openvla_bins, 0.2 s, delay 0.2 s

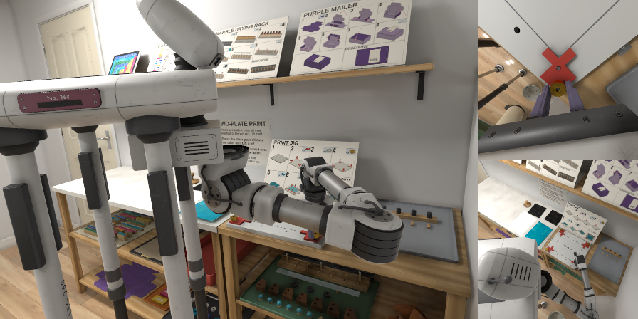R 252 242 981, 8 97 23, 89 -17 41, 30. Base. Camera 1326, -7 -97 -23

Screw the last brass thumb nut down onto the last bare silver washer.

128 128 128 128 128 128 102 128 128 128
